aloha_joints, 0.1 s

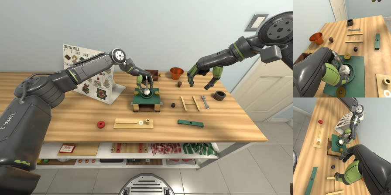R joints 90 62 -60 107 110 -82 -15, 427 -212 243, 0 1 -100, 43 90 1, 40, tips 15 19 124, 24 74 125, 7 75 125, -10 41 66, -21 39 59. L joints 87 24 -83 71 114 -63 -12, 535 0 121, -32 -18 -93, -50 86 0, 22, tips 15 -21 125, 15 -73 126, 7 -43 74, -10 -40 66, -21 -39 59. Torso joints 410. Base. Head 0 46. Camera 104 -1 501, 70 0 -72, 0 -100 0
[1.526, 0.424, -1.456, 1.239, 1.996, -1.095, -0.210, 0.23, 0.015, -0.021, 0.125, 0.015, -0.073, 0.126, 0.007, -0.043, 0.074, -0.010, -0.040, 0.066, -0.021, -0.039, 0.059, 1.568, 1.079, -1.053, 1.873, 1.914, -1.430, -0.257, 0.42, 0.015, 0.019, 0.124, 0.024, 0.074, 0.125, 0.007, 0.075, 0.125, -0.010, 0.041, 0.066, -0.021, 0.039, 0.059, 0.410, 0.000, 0.000, 0.000, 0.001, 0.798]

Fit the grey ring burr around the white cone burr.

[1.531, 0.421, -1.452, 1.230, 1.999, -1.104, -0.213, 0.23, 0.015, -0.021, 0.125, 0.015, -0.074, 0.126, 0.007, -0.043, 0.074, -0.010, -0.040, 0.066, -0.021, -0.039, 0.058, 1.564, 1.085, -1.054, 1.867, 1.909, -1.429, -0.252, 0.48, 0.015, 0.013, 0.124, 0.024, 0.080, 0.125, 0.007, 0.081, 0.125, -0.010, 0.041, 0.065, -0.022, 0.040, 0.059, 0.410, 0.000, 0.000, 0.000, 0.002, 0.798]
